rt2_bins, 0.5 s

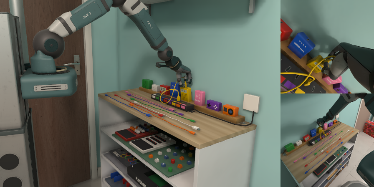R 730 124 101, 21 -6 -98, 94 29 18, 1, tips 18 35 106, 18 58 108, 7 45 63. Base. Camera 89 -1000 376, 31 92 -24, 95 -32 1

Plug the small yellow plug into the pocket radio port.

0 129 128 133 128 128 128 255 128 128 128 128 128 128 128 128 128 128 128 128
